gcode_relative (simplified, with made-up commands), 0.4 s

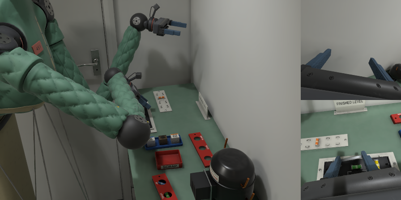R 556 143 67, 66 11 -75, 27 -96 9, 59. L 728 297 374, 96 -28 -11, -28 -96 3, 110. Camera 679 -1462 986, -6 87 -49, 100 4 -5

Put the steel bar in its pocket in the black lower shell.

T1 G91 G1 X-35.6 Y-19.6 Z-21.0 A1.1 B-2.4 C-3.3 S48.8
T2 G91 G1 X0.7 Y0.1 Z-0.5
